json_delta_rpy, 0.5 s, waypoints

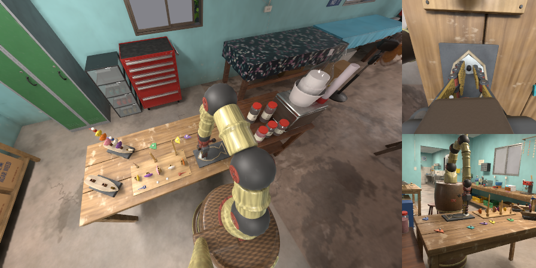R 488 54 47, 0 0 -100, 98 21 0, 21. Base. Camera 48 177 1025, 54 -13 -83, -23 -97 0

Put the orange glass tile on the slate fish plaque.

{"arm": {"position": {"x": 28.7, "y": -29.0, "z": 44.5}, "rotation": {"roll": -0.1, "pitch": -0.1, "yaw": 0.0}, "grip": 0.36}}
